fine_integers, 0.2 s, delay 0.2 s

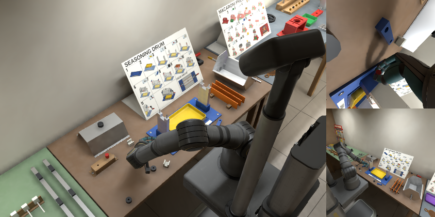R 396 122 32, -10 -93 -36, 94 3 -34, 8, tips 13 29 104, 20 50 106, 5 51 105. Base. Camera -234 685 1116, 50 -48 -72, -70 -71 -1
39595,12194,3171,13371,17446,-12915,840,1298,2902,10426,1970,4951,10595,484,5053,10486,0,0,0

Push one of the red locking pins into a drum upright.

39595,10918,3160,13367,17445,-12922,0,1423,4219,9985,1828,4172,10338,466,4393,10194,0,-13,0
